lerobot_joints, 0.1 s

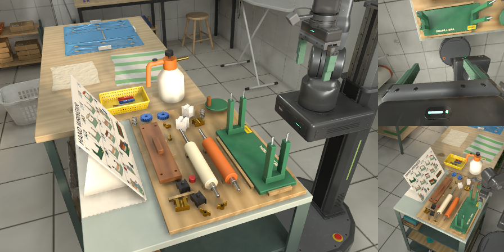R joints -54 3 95 0 82 54, 301 224 359, 0 0 -100, 0 -100 0, 110. Torso joints 529. Base. Camera 873 911 741, -24 -79 -57, -95 30 -2
{"j1.pos": -54.2, "j2.pos": 3.0, "j3.pos": 94.9, "j4.pos": 0.1, "j5.pos": 82.2, "j6.pos": 54.1, "grip.pos": 100, "t1.pos": 529.2, "forward.pos": 0.0, "left.pos": 0.0, "turn_left.pos": 0.0}

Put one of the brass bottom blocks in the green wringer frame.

{"j1.pos": -46.6, "j2.pos": 4.0, "j3.pos": 93.8, "j4.pos": 1.7, "j5.pos": 84.0, "j6.pos": 45.9, "grip.pos": 80, "t1.pos": 529.2, "forward.pos": 0.0, "left.pos": 0.0, "turn_left.pos": 0.0}
